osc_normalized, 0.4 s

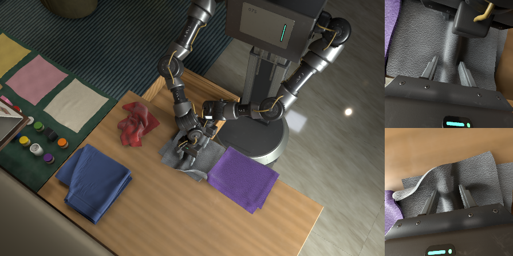R 614 -118 821, 38 -2 -93, -7 -100 0, 49. L 501 -107 821, 54 -4 -84, -7 -100 0, 49. Base. Camera 1167 274 2482, -39 -24 -89, -49 87 -3

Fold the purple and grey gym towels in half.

[0.003, 0.049, 0.000, -0.004, -0.006, 0.012, 0.33, 0.001, 0.051, 0.001, 0.003, 0.001, -0.002, 0.32, 0.000, 0.000, 0.000]
